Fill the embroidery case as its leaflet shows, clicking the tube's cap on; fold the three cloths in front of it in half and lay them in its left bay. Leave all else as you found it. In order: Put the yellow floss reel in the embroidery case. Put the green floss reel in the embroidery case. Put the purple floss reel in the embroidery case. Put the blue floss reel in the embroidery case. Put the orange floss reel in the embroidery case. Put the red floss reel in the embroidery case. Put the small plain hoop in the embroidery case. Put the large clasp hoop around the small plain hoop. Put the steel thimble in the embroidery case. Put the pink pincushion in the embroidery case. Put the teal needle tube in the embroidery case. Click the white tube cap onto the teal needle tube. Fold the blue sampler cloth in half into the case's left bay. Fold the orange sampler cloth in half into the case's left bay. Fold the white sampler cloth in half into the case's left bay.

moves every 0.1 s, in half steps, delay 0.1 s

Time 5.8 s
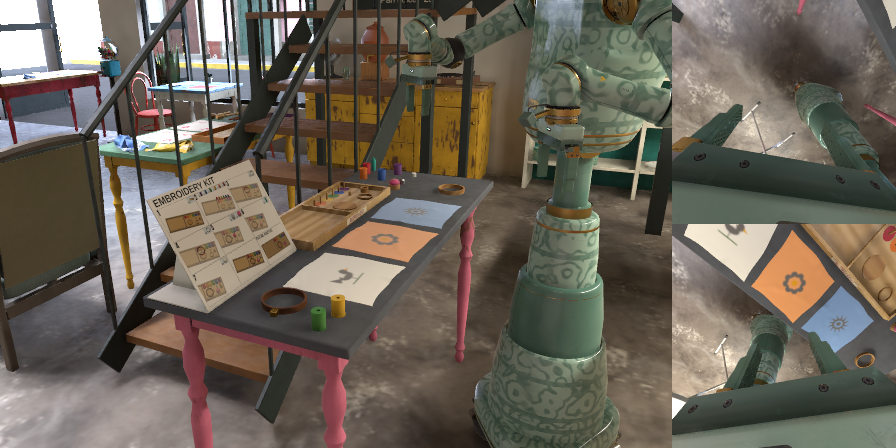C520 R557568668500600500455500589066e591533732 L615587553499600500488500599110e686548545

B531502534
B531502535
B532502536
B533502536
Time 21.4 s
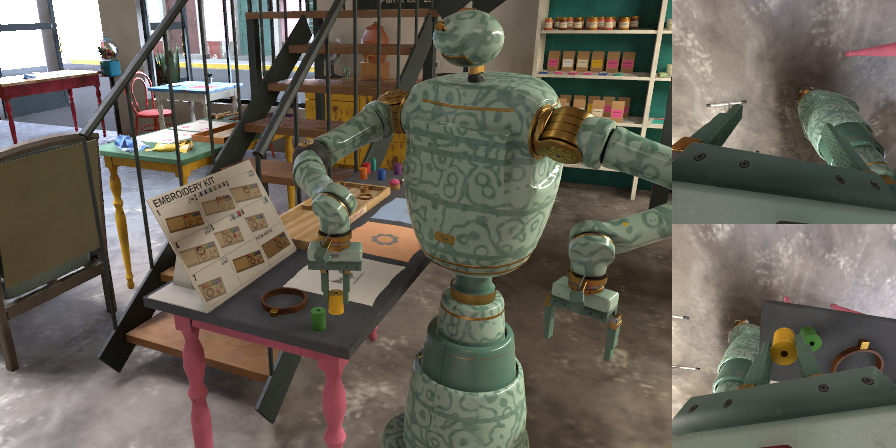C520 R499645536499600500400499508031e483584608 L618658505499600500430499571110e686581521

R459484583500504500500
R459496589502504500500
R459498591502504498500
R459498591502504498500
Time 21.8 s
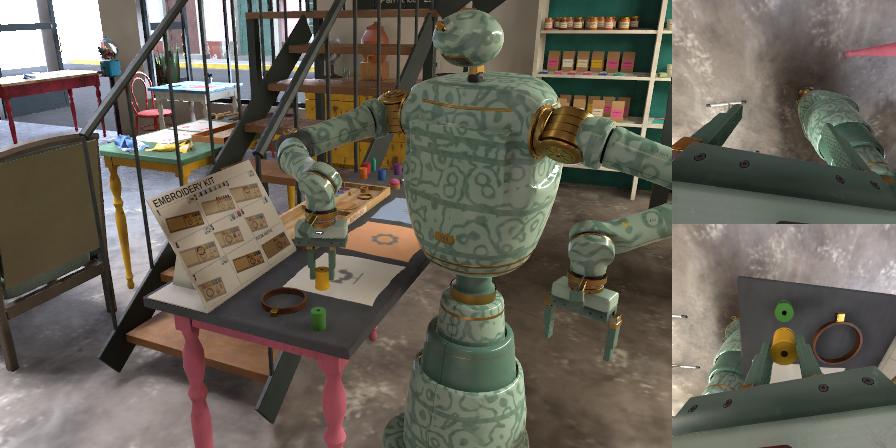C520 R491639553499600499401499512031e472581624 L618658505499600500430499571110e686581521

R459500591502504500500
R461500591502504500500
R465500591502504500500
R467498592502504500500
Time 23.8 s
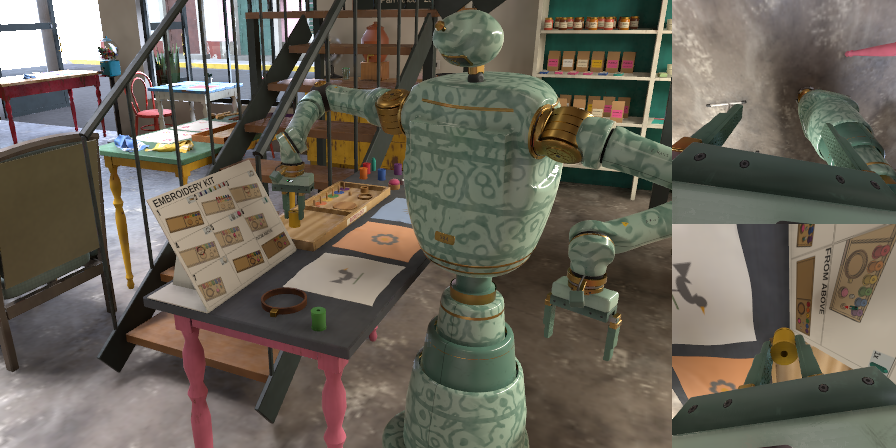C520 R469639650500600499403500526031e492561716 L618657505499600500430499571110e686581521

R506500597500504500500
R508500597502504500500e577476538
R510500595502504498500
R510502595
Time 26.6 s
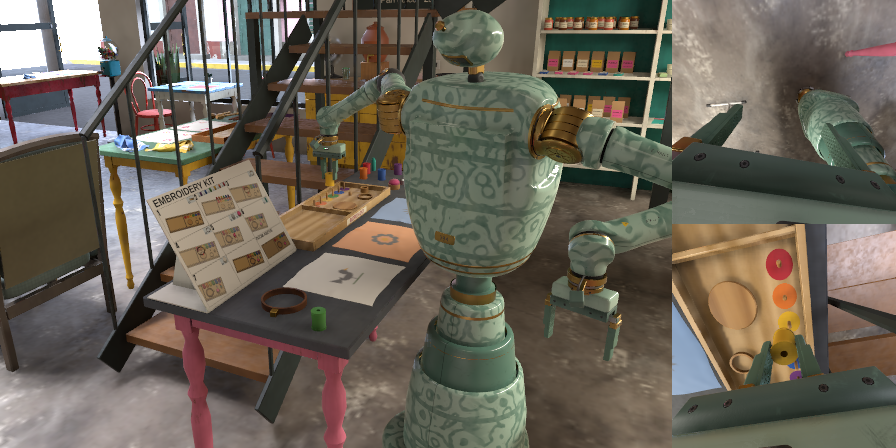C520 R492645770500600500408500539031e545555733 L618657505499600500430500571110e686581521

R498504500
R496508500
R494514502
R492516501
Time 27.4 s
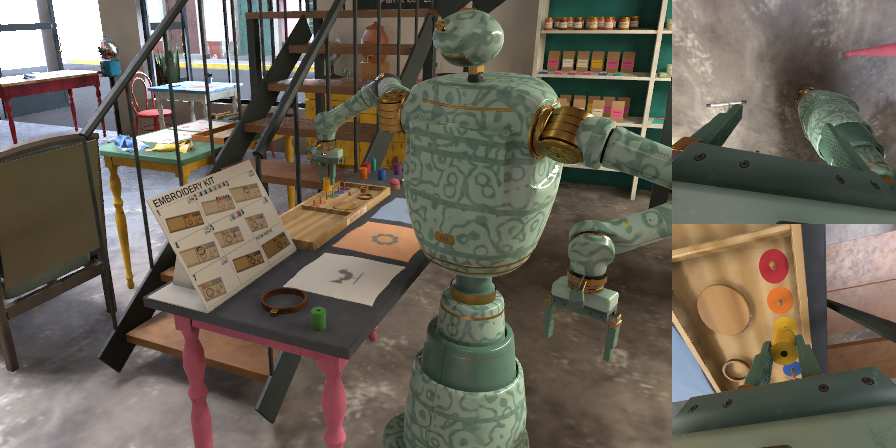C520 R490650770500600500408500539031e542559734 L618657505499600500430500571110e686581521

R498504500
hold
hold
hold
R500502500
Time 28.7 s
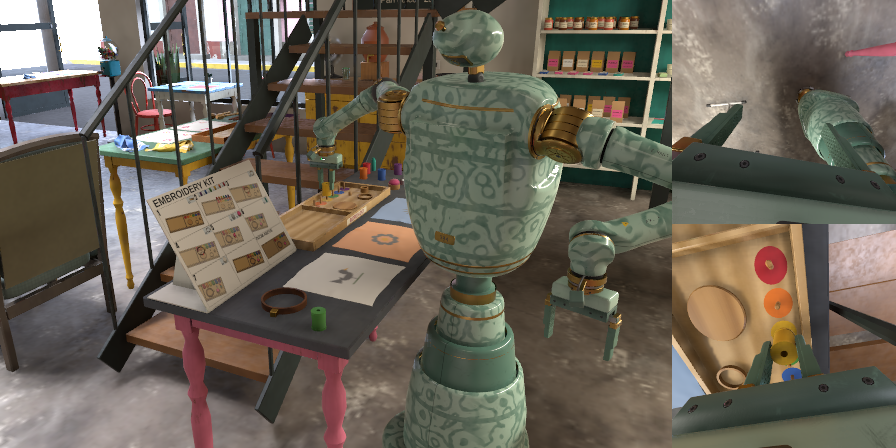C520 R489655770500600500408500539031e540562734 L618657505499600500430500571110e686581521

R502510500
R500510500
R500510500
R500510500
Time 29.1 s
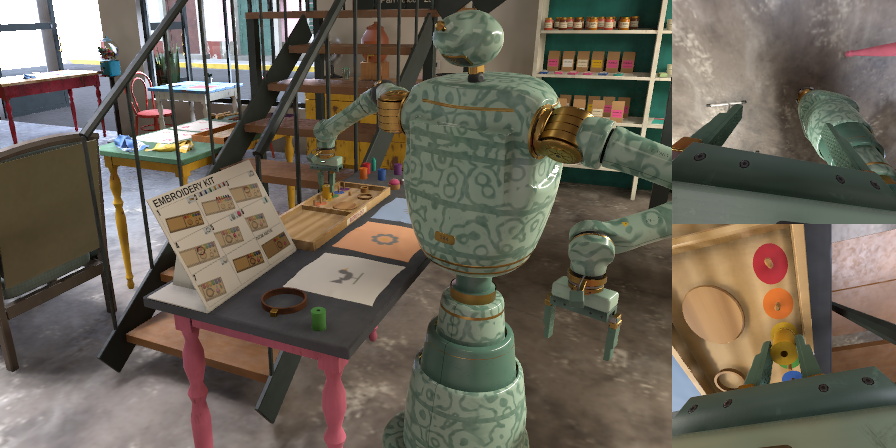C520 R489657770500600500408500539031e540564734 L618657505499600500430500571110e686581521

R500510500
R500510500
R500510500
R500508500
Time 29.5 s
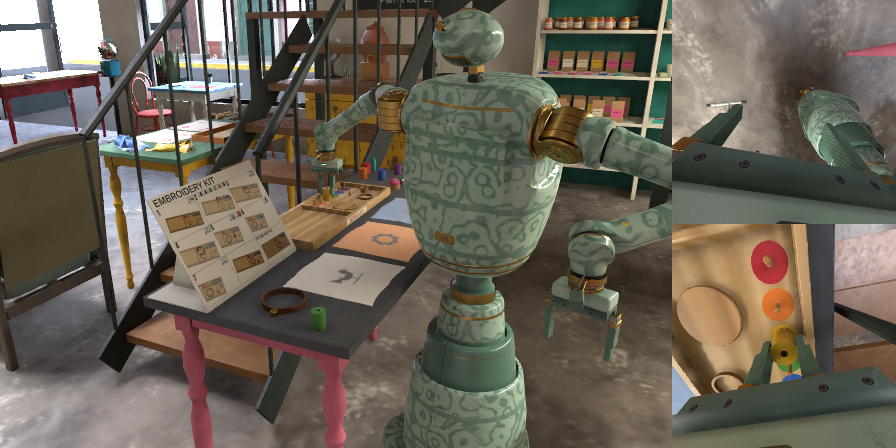C520 R489659770500600500408500539031e539565734 L618657505499600500430500571110e686581521

R500498500
hold
hold
hold
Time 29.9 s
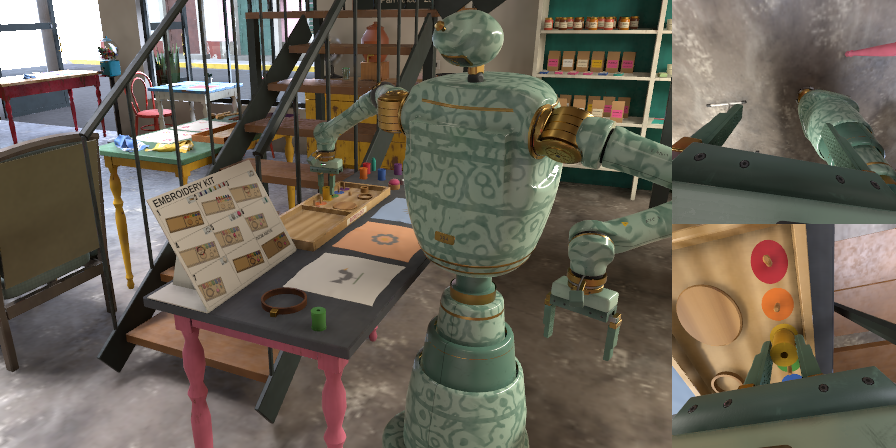C520 R489659770500600500408500539031e539565734 L618657505499600500430500571110e686581521

hold
hold
R500500500500500500515
hold
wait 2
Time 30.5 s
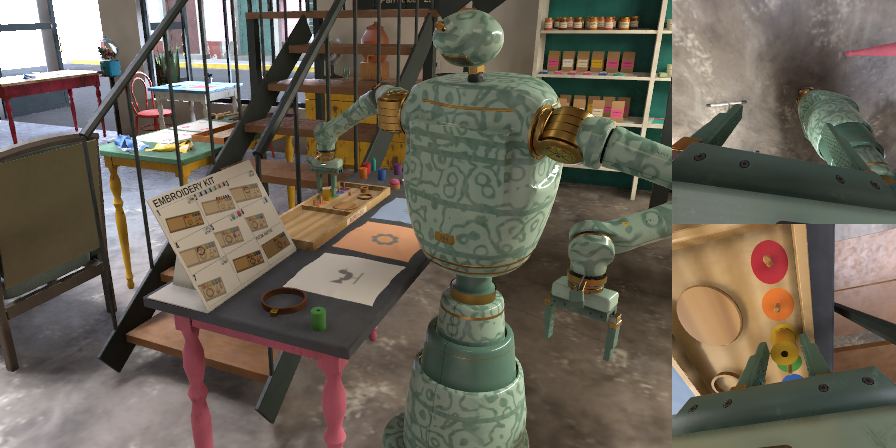C520 R489659770500600500408500539046e539565734 L618657505499600500430500571110e686581521

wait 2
R498480500
R498456498
R498432494500502498500
R497420482
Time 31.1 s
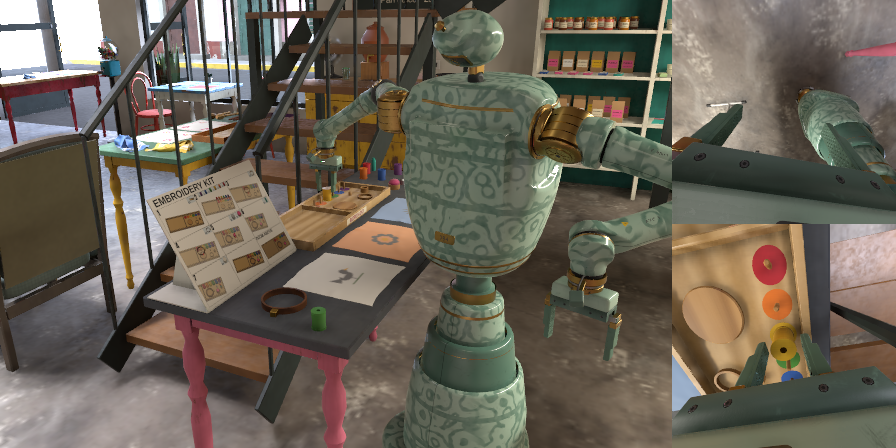C520 R489655770500600500408500539046e540562734 L618657505499600500430500571110e686581521

R490434455
R482460428500498500503
R477482412
R477494406498498500500
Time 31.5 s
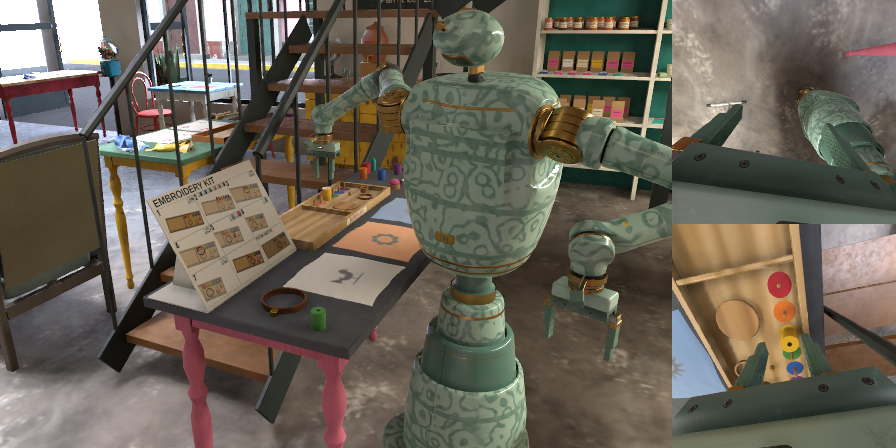C520 R487642761500600501408500540049e543550732 L618657505499600500430500571110e686581521

R477500406
R477500406
R477500406
R478500404500498500500
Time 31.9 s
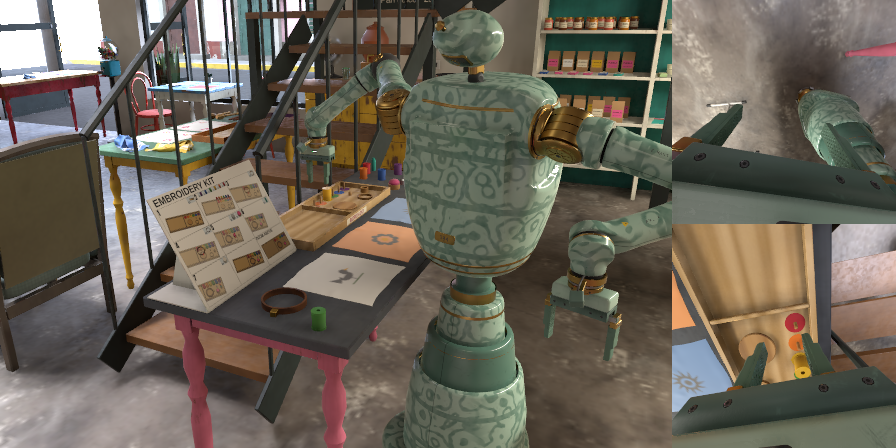C520 R483641742501600500408500539049e539542730 L618657505499600500430500571110e686581521

R478500404
R480500404498498500503e465486491
R481500406e466494493
R481500406498498502500e461496491
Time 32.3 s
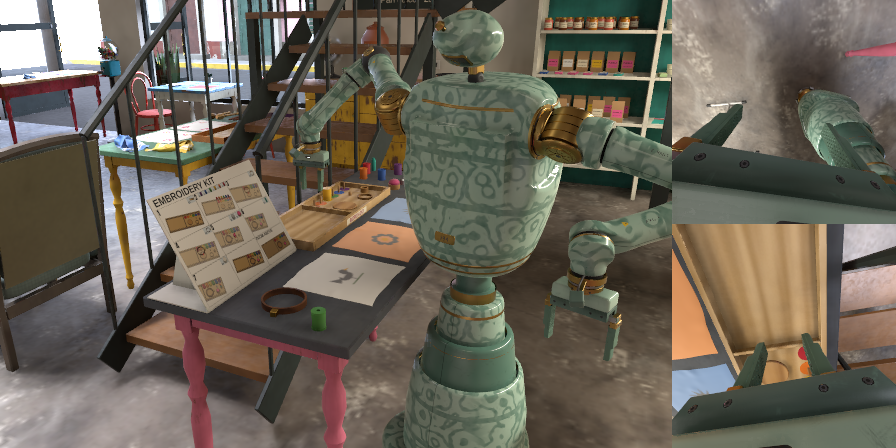C520 R478641722501600500408500538050e532537728 L618657505499600500430500571110e686581521

R482500404e455496490
R484500404500498500500e451502490
R486498405e449506488
R488500405e447512488
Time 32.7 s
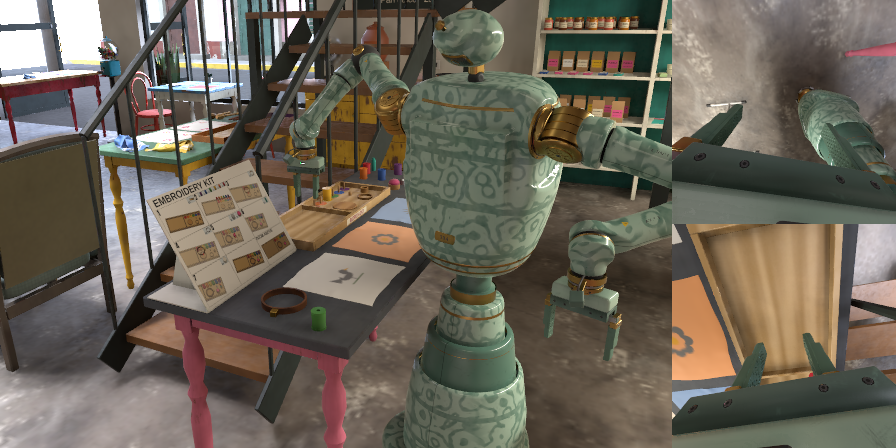C520 R475641702500600500407500537052e522537726 L618657505499600500430500571110e686581520

R488500403e445518488
R488500405498498500500e443524485
R490500405e441530483
R490500405e439538481
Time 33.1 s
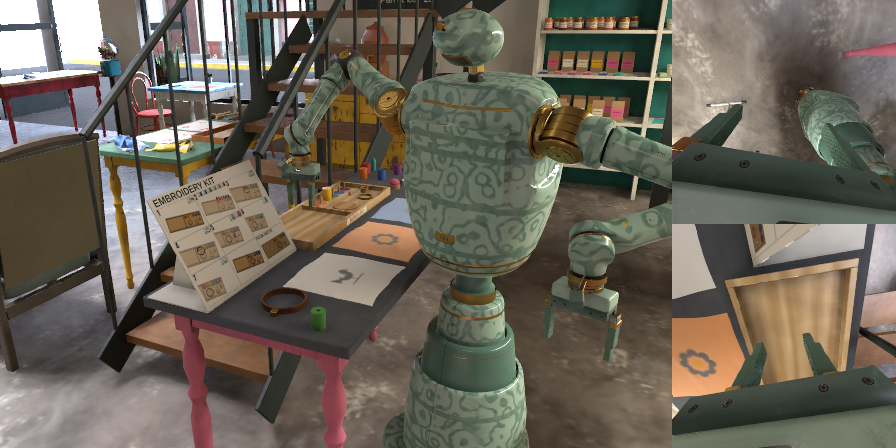C520 R472641681501600500407500536052e511540723 L618657505499600500430500571110e686581520

R492500403
R492500403
R494500403
R494500405500498500500
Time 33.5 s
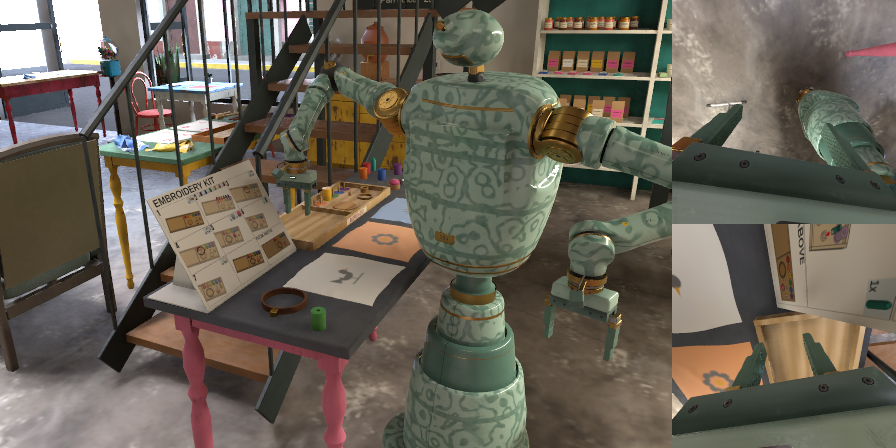C520 R471641661501600500407501536052e497549718 L618657505499600500430500571110e686581520

R495500405
R496500403
R498500404
R498500404
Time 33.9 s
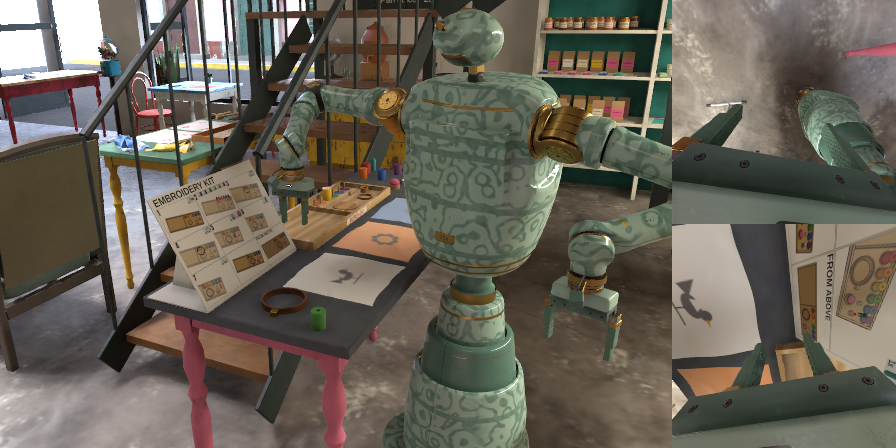C520 R470641641501600501406501535052e484564709 L618657505499600500430500571110e686581520

R500500404498498502500
R502500404e459560416
R504500404
R504500404
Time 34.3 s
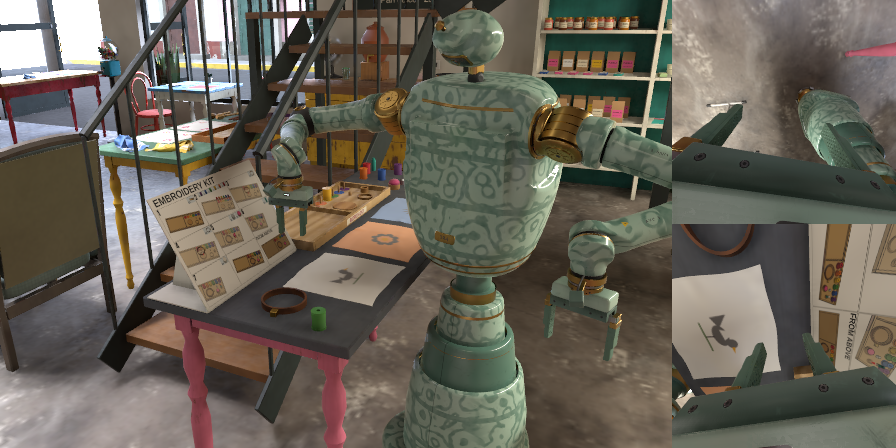C520 R470641621500600500406500534052e475580693 L618657505499600500430500571110e686581520

R508500404
R512500405
R514500405498498500500
R514500405
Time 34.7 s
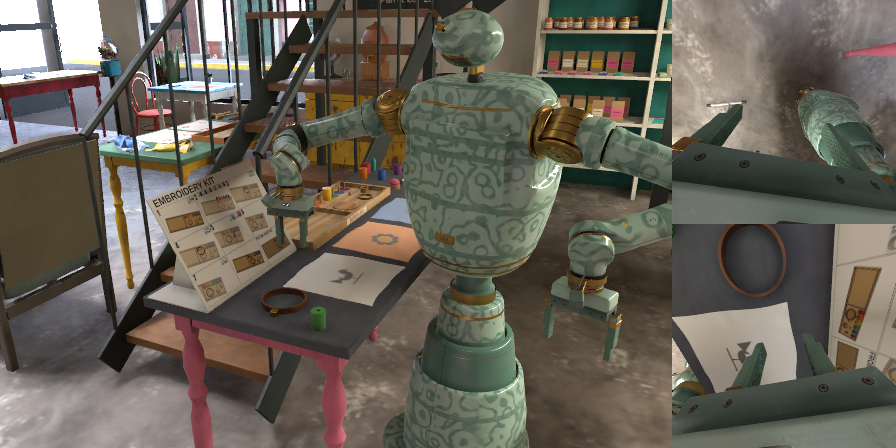C520 R472641600500600500406500534052e469588673 L618657505500600500430500571110e686581521

R517500407
R521500407500500500500
R525498408
R529498408
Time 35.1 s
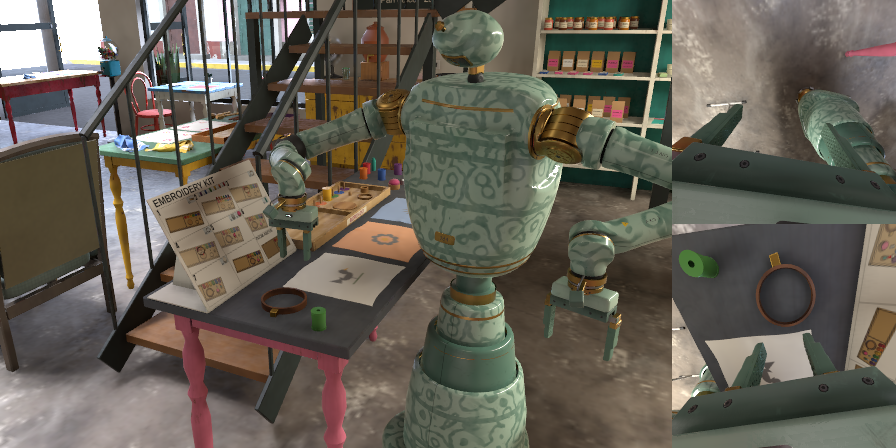C520 R475641580500600500406500533052e468591653 L618657505500600500430500571110e686581521

R531500410498498500500
R531500410
R533502410e533508412
R533506412e539510415
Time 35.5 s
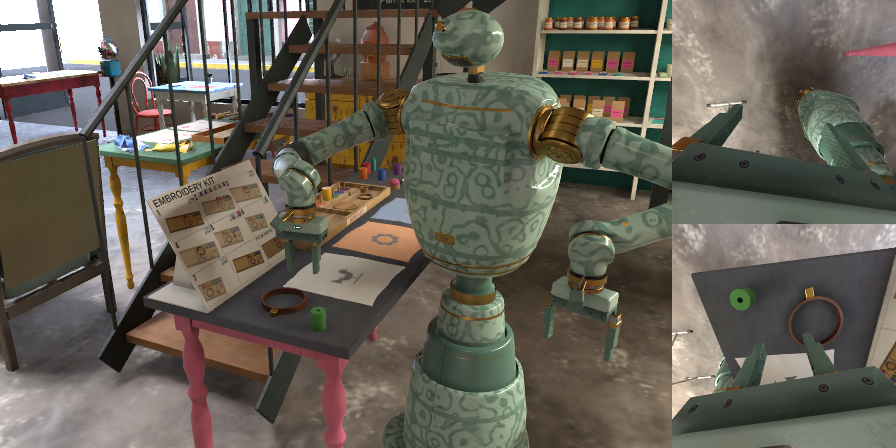C520 R482641561501600501405500532052e472592633 L618657505500600500430500571110e686581521

R530524422
R523540436
R513546463
R503540488
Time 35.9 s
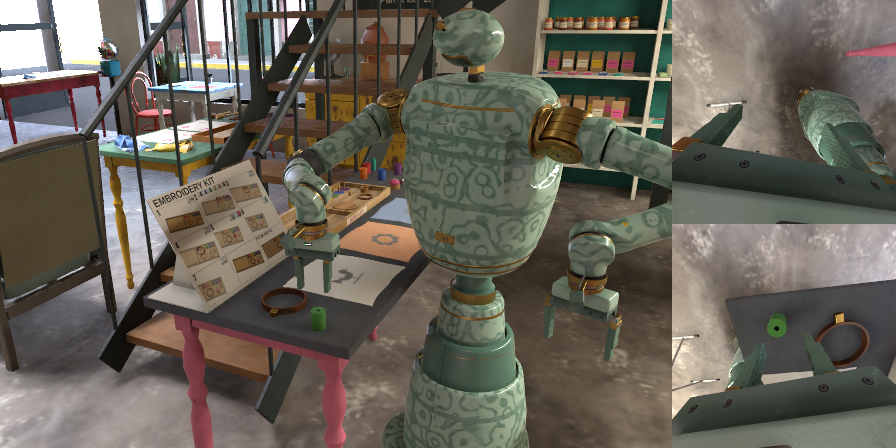C520 R488645545501600501405500532052e480594617 L618658505499600500430500571110e686581520

R498524502
hold
hold
hold
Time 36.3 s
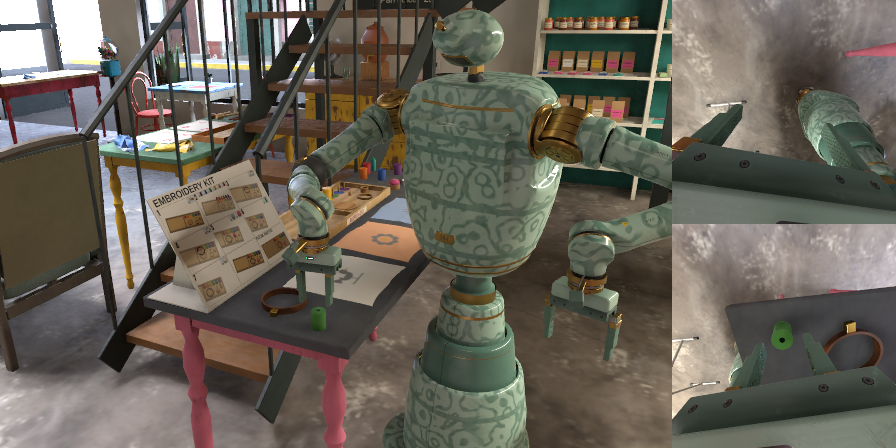C520 R488651543500600500405500532052e483597616 L618657505499600500430500571110e686581521

R502508502
R502518502
R502528502500498500500
R502534500500498500497
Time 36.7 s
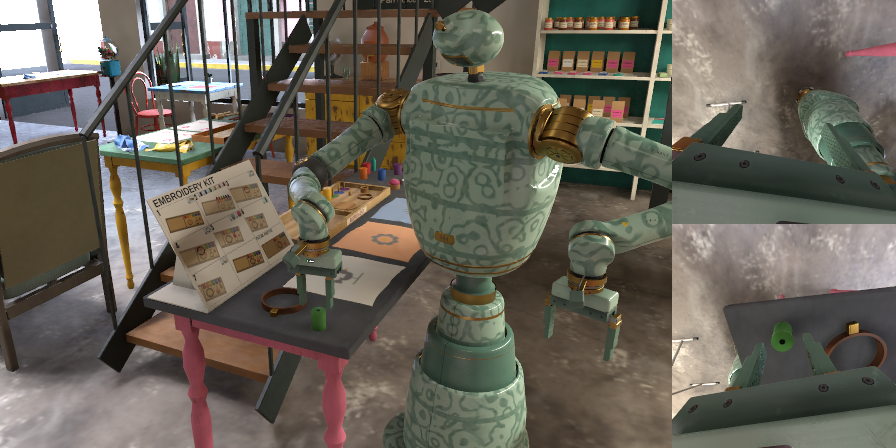C520 R489653543500600500405500532052e483598616 L618657505499600500430500571110e686581521

R504536502
R504536502500500502500
R502528502
R502518502
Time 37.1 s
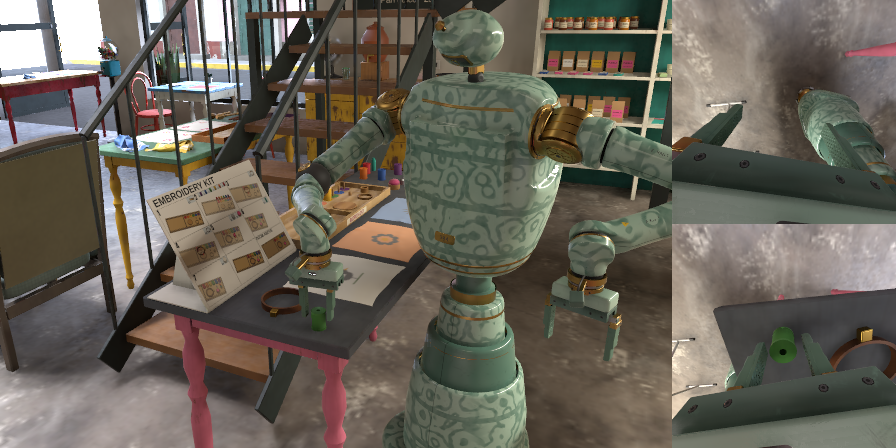C520 R489661543500600500405500531049e485602616 L618657505499600500430500571110e686581521

R500508502
hold
hold
hold
R502500500500500500497
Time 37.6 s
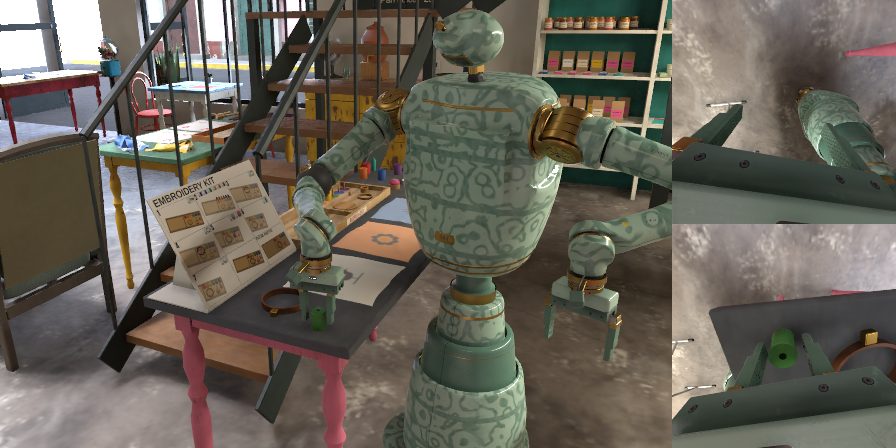C520 R489663543500600500405500531049e486603616 L618658505499600500430499571110e686581521

hold
R500500500500500500497
hold
R500498500500500500497
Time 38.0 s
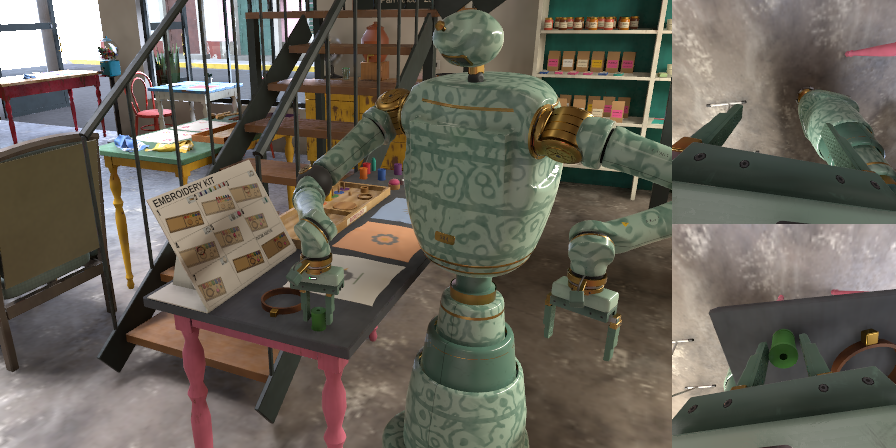C520 R489663543500600500405500531043e486603616 L618658505499600500430500571110e686581521

hold
R500498502500500500497
hold
R500500502500500500497
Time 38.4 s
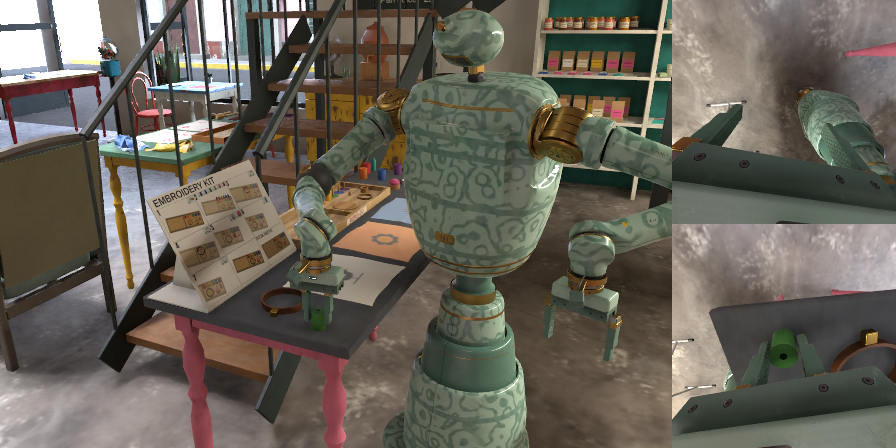C520 R489663543500600500405500531037e486603616 L618658505499600500430499571110e686581521

hold
R502500500500500500497
hold
R500498500500500500497
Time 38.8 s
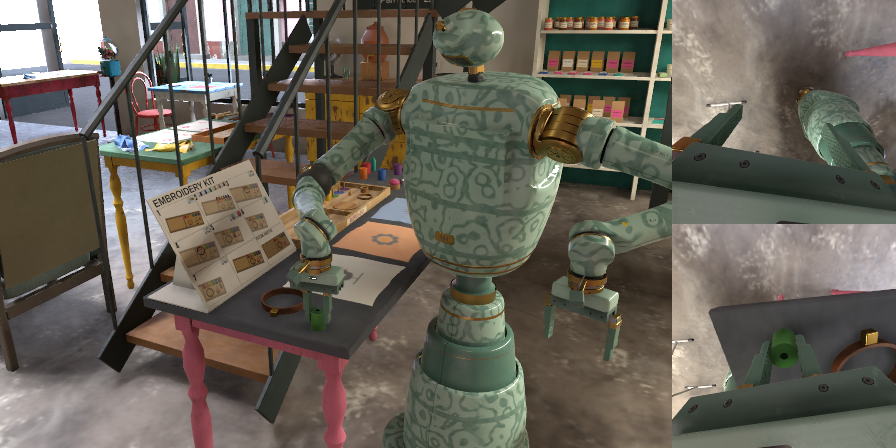C520 R489663543500600500405500531032e486603616 L618658505499600500430500571110e686581521

hold
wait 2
R500480500
R500456500
R500428504
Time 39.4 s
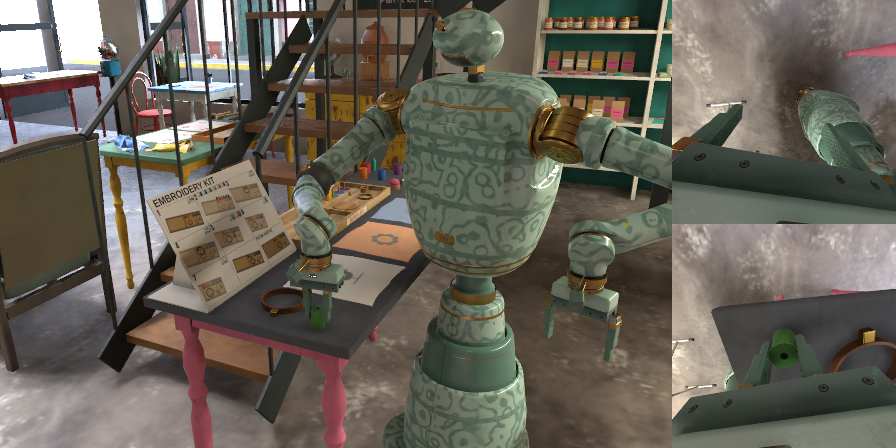C520 R489660543500600500405500531032e485602616 L618658505499600500430500571110e686581521

R497414510
R489420533
R479436559
R469460582
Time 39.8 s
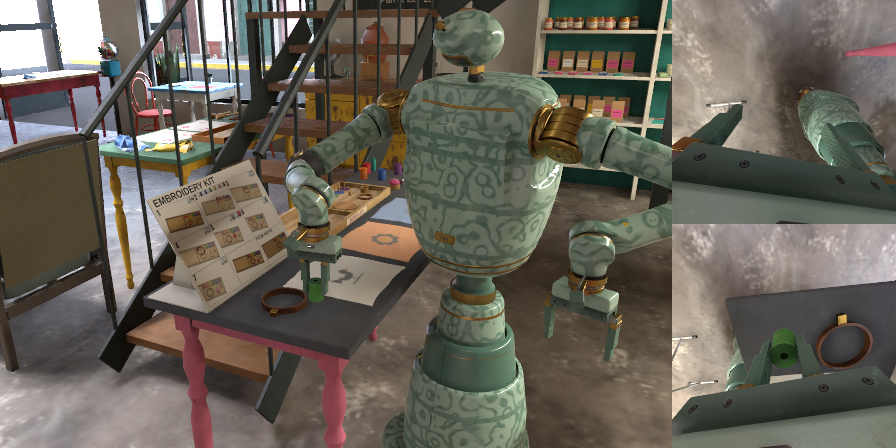C520 R488644548499600500405499531032e479595619 L618658505499600500430499571110e686581521

R467480592
R466494596500502498500
R466496594
R468496596e483498593
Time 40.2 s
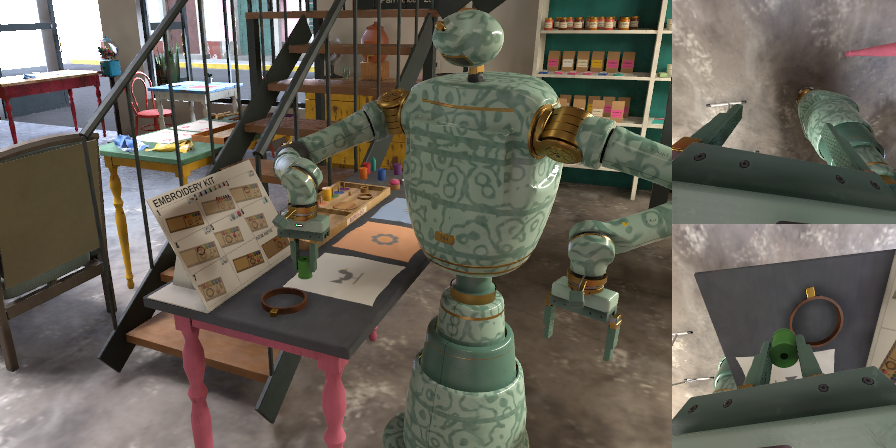C520 R481640566500600499405500532032e471592636 L618658505499600500430499571110e686581521

R470496598e489496593
R474496598502500500500e492490596
R478496599e498486596
R482498599502502500500
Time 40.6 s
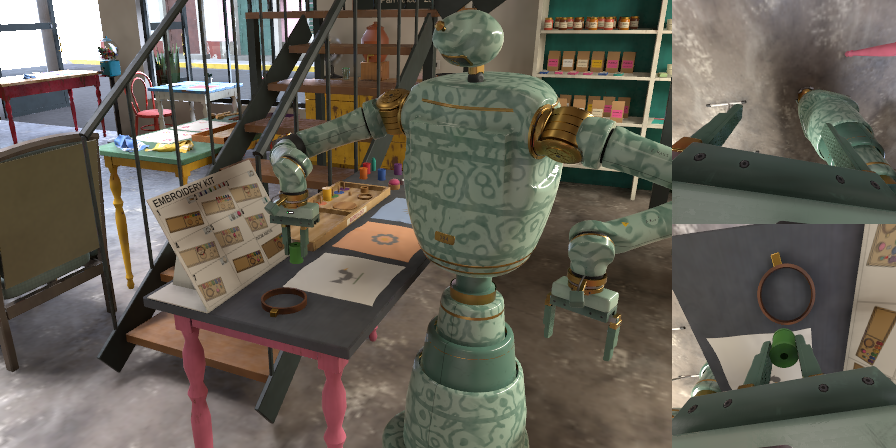C520 R475639586500600499405500532032e468590656 L618658505499600500430499571110e686581521

R484498599
R486498599
R490498602
R492498602
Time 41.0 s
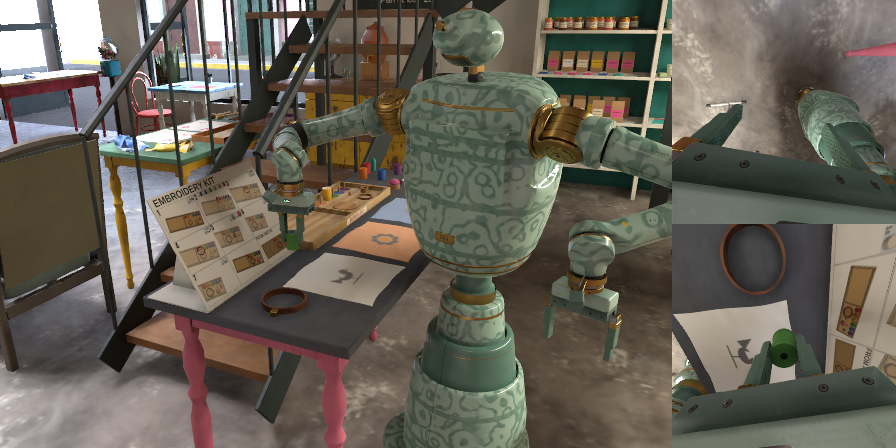C520 R471639606500600499406500533032e470586677 L618658505499600500430499571110e686581521

R494498600
R494498598502502500500
R496498598
R498498598
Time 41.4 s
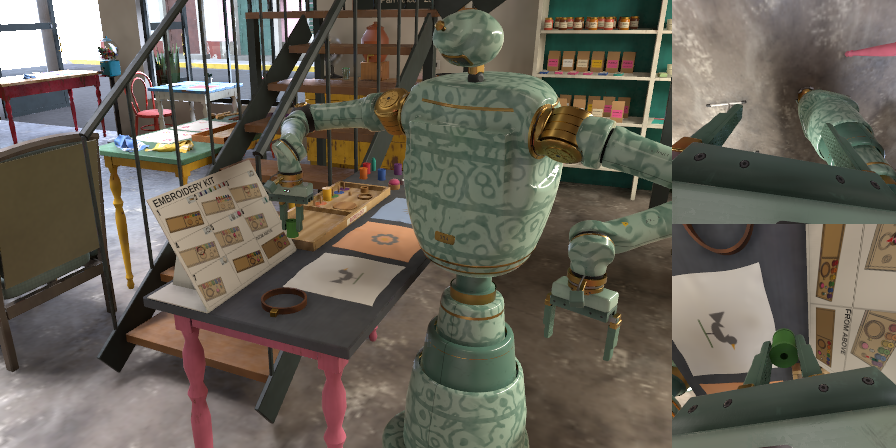C520 R470639627500600500406500534032e476576697 L618657505499600500430499571110e686581521

R500498600
R502498600
R504498599
R504498599500502500500
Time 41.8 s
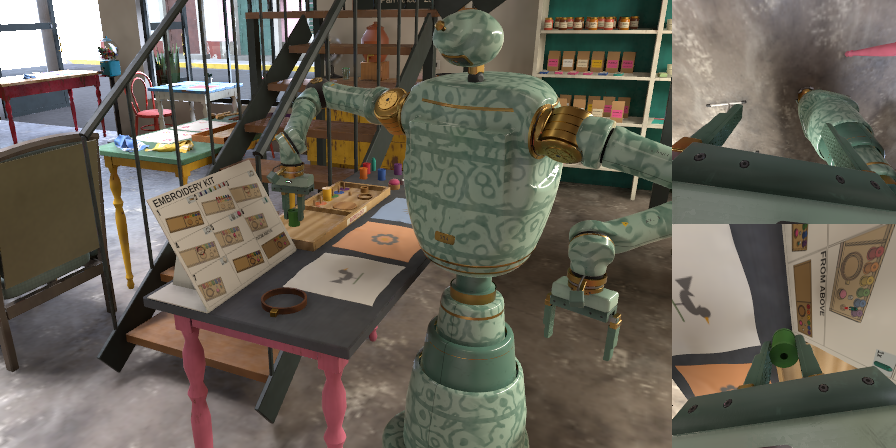C520 R469639648500600500406500534032e488559712 L618657505499600500430499571110e686581521

R504498599
R506498599e568448531
R506498599
R508498599
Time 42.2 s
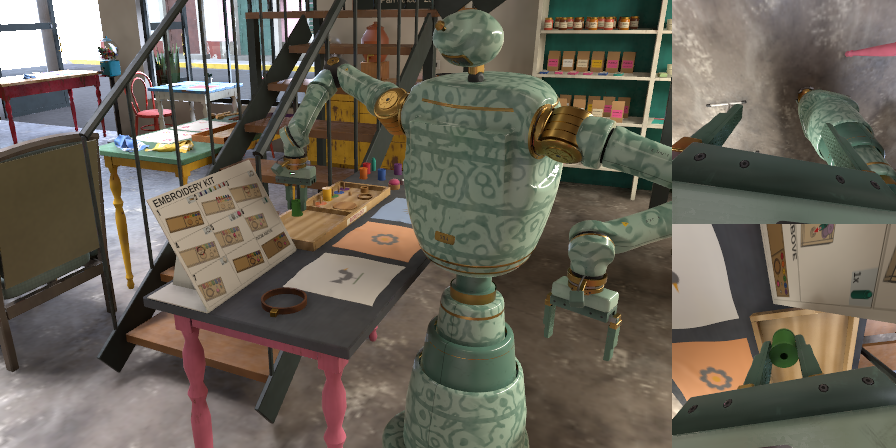C520 R470639669500600499406500535032e502545720 L618657505499600500430499571110e686581521

R510500599502502498500
R512500597
R514498597e561482515
R516498598e561490517
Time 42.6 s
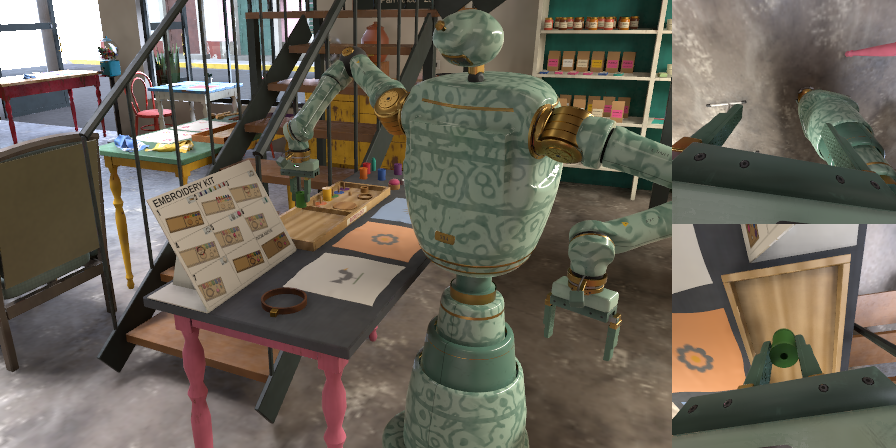C520 R472639689500600500407500536032e514537724 L618657505499600500430500571110e686581520

R516498598500502500500e557494515
R516500598e551496512
R518500598e549502510
R520498596e547506510
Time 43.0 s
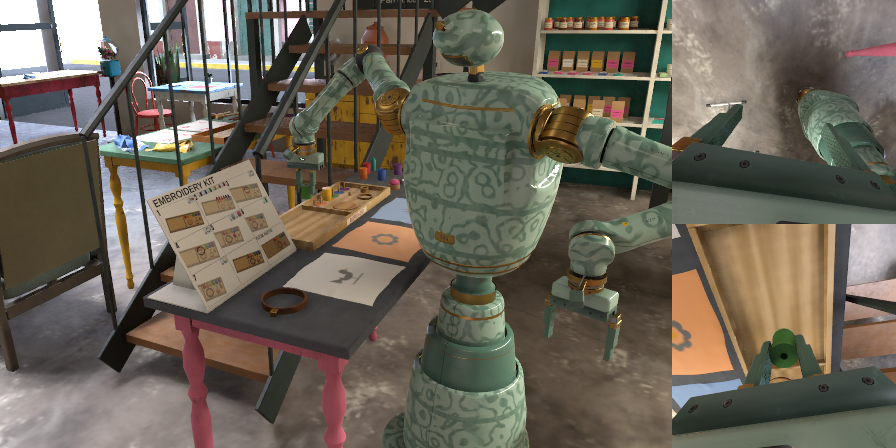C520 R475639710500600499407500537032e527536727 L618657505499600500430500571110e686581520

R522498596
R524500596502502500500
R526500596
R527498594
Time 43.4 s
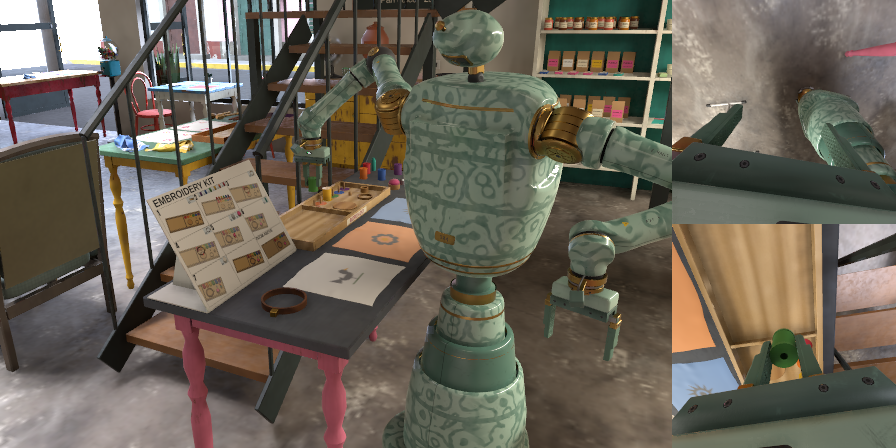C520 R480639730500600500407500538032e536538729 L618657505499600500430499571110e686581521

R529498595
R529500595500502500500
R529500595
R529500595
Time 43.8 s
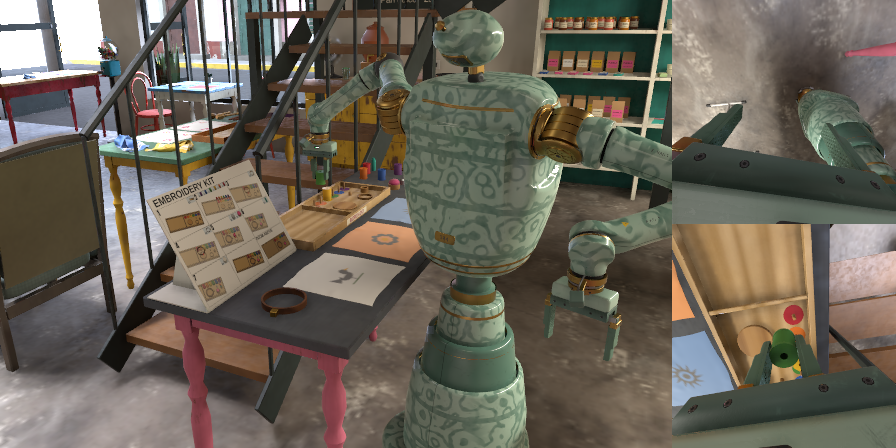C520 R485639750500600499408500538032e543543731 L618657505499600500430499571110e686581521

R529500595502502500500
R529502595
R527508590
R524530578
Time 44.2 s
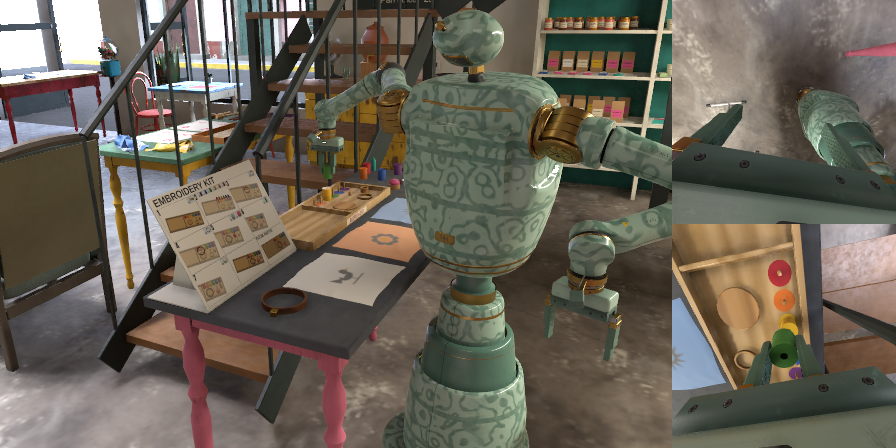C520 R491639770500600500408500539032e545550733 L618657505499600500430499571110e686581521

R519548562
R509550537
R503542514
R500524502
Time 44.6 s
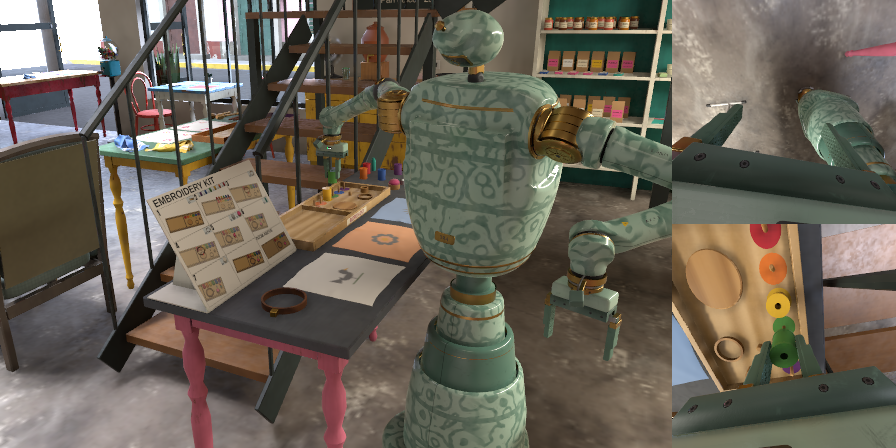C520 R494648781500600500408500539032e541562734 L618657505499600500430499571110e686581521

R498508498500502500500
hold
hold
hold
R500504500
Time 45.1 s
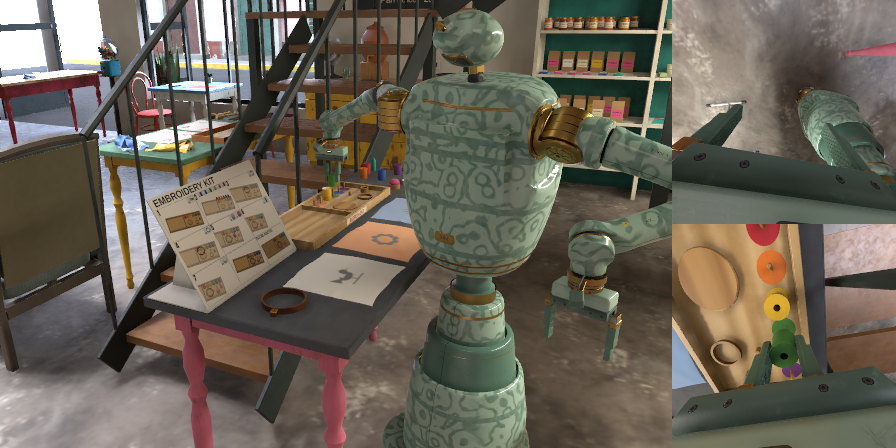C520 R494651781500600500408500540032e540565734 L618657505499600500430500571110e686581521

R500508498
R500512498
R500512500
R500510500
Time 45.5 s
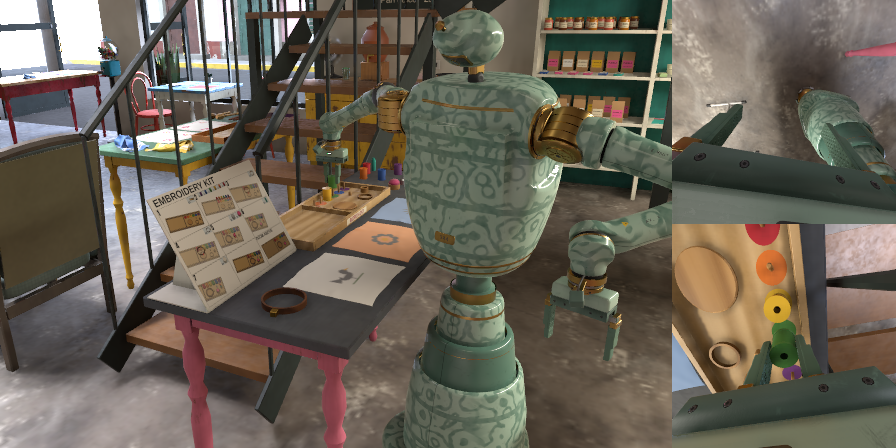C520 R494652781500600500408500540032e540566734 L618657505499600500430500571110e686581521

R502510500
R502512500
R500512500
R498510500
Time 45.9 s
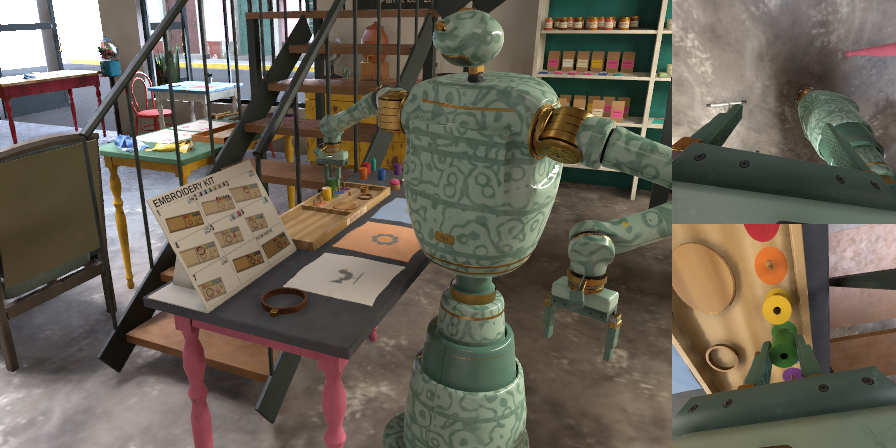C520 R494655781500600500408500540032e540568734 L618657505499600500430500571110e686581521

R500510500
R500512500
R500512500
R500512500
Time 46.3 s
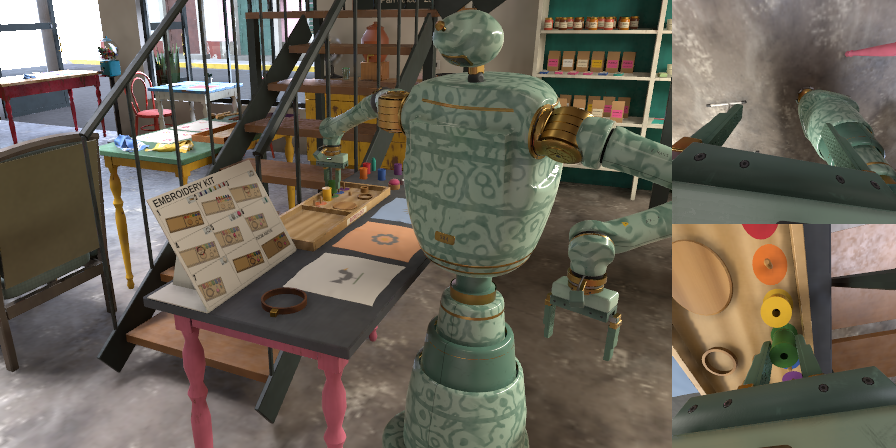C520 R494657781500600500408500540032e539570734 L618657505499600500430500571110e686581521

R500510500
R500510500
R500510500
hold
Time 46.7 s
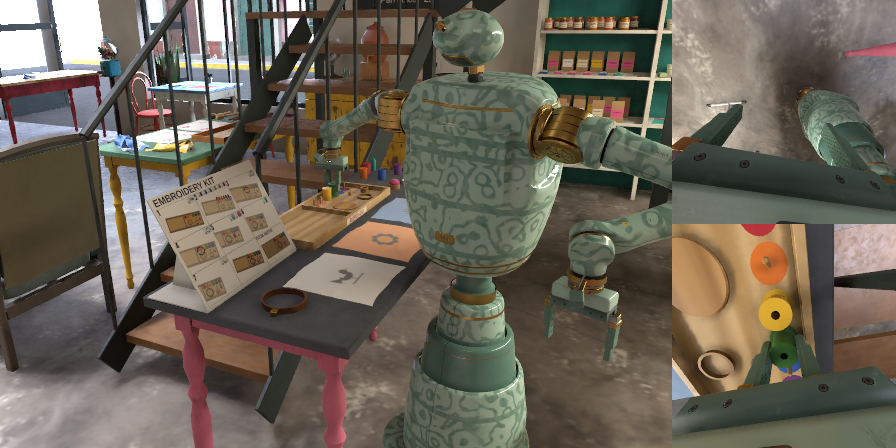C520 R494660781500600500408500540032e539571734 L618657505499600500430500571110e686581521

R500502500
hold
hold
R500500500500500498512
hold
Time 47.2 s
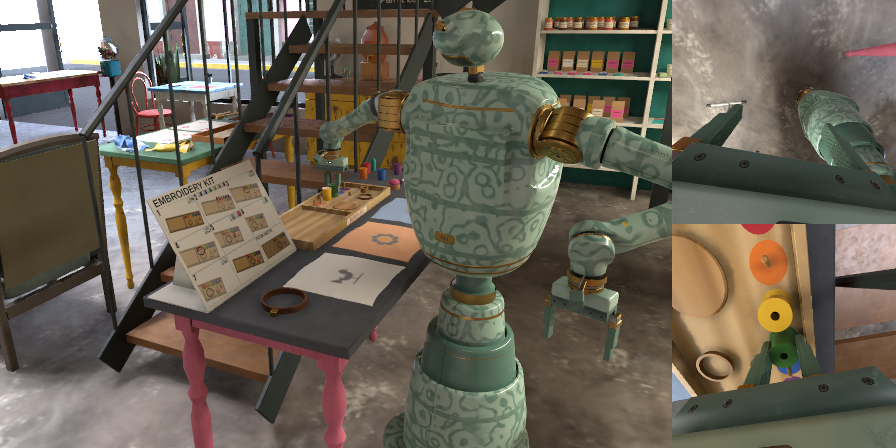C520 R494660781500600500408500540036e538572734 L618657505499600500430500571110e686581521

R500500500500500500500
hold
hold
hold
R500484500
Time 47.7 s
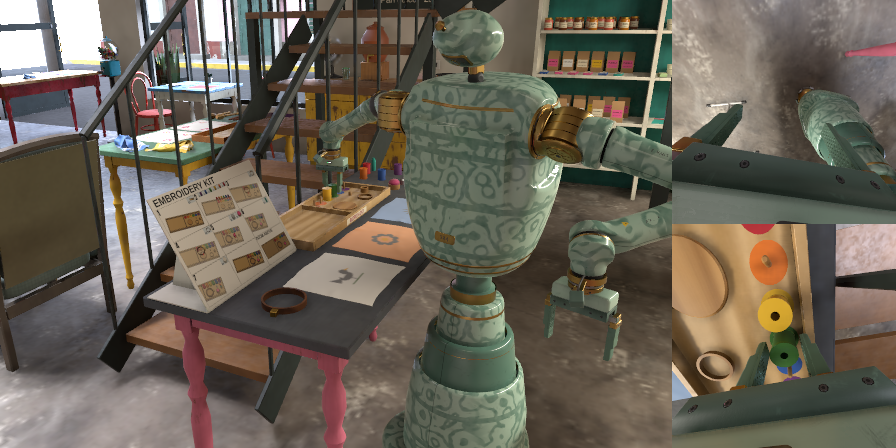C520 R494660781500600500408500540044e538572734 L618657505499600500430500571110e686581521

R500466500
R500448498
R500438494500500500503
R501440484500508500500
